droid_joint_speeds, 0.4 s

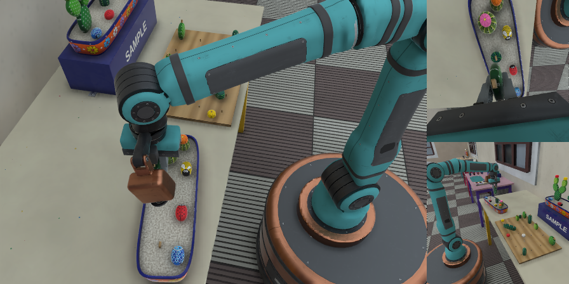R joints -26 -3 104 -1 78 -72, 575 243 943, 1 -1 -100, -99 -13 -1, 20. Camera 375 655 1583, 11 -61 -78, -98 -18 0

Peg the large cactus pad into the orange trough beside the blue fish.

[-0.35, 0.14, -0.02, -0.02, -0.12, 0.32, 1.00]
